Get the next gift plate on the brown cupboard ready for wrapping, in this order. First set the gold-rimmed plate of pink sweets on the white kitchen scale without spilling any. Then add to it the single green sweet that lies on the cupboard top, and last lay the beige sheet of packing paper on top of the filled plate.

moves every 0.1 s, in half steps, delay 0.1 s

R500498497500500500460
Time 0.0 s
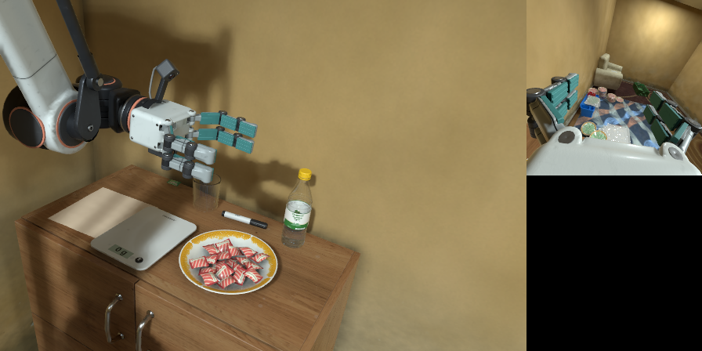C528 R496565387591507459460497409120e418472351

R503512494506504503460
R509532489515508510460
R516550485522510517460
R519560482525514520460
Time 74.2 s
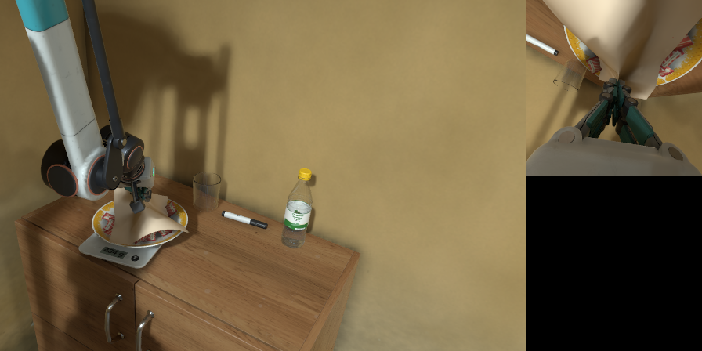C528 R441635469502575566401509493001e426495380

R500518503490500499500
R496516501491500511500
R496514501494500514500
R494510500494500511500
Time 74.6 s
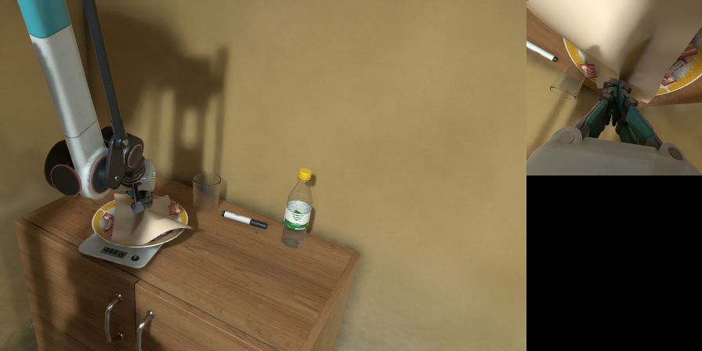C528 R442641470502579561401508493001e426498383

hold
R497498497499500501500
hold
hold
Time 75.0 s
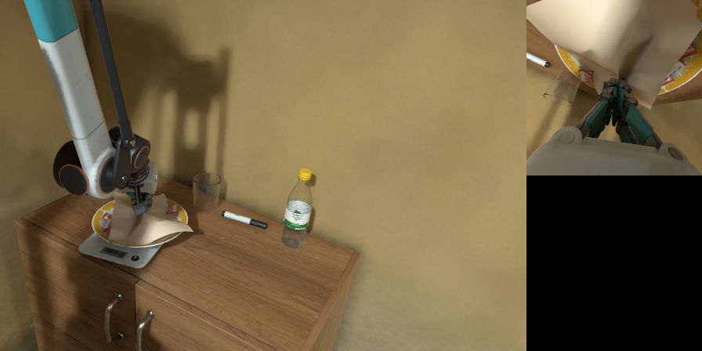C528 R441642470499581559400504493001e426498383

hold
R499486496501500496500
R497476491501500493500
R496472487503500492500
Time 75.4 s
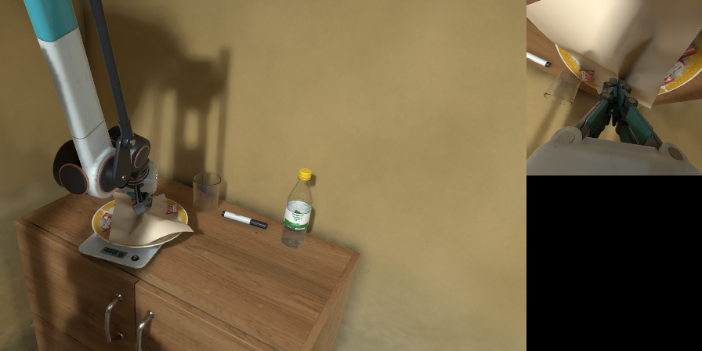C528 R441640470500581559400506493001e425496381

R497470489503500492500
R496470490503500492500
R496472490501500490500
R496472490501500490500
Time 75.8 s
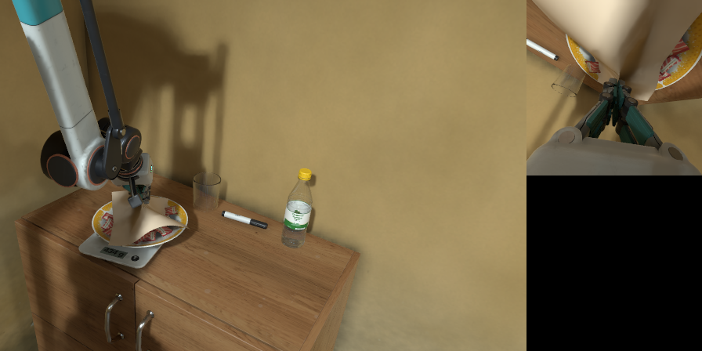C528 R440635468505580560401512492001e422491377

R496474490503500492500
R497484491
hold
hold
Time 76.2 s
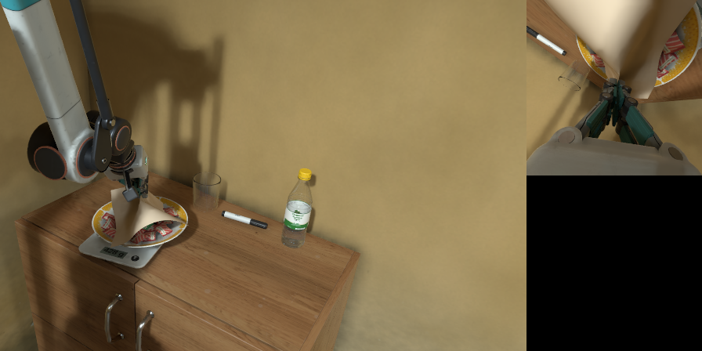C528 R440631466509579561402517493001e421489375

hold
hold
R497490494504500499500
R497486491510500499500
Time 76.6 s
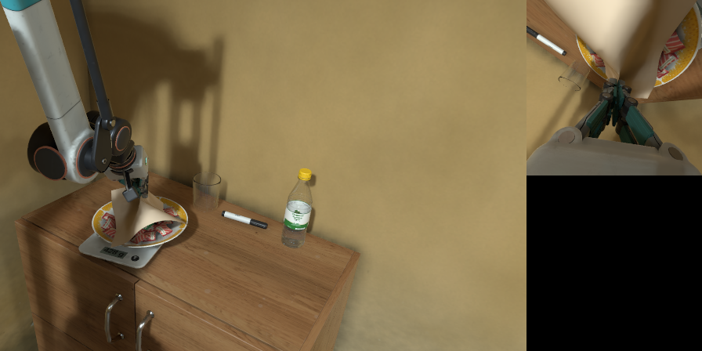C528 R440631466509579561402517493001e421489375

R501484490513502499500
R504484490513506499500
R507488496507514499500
R510494501503522500500
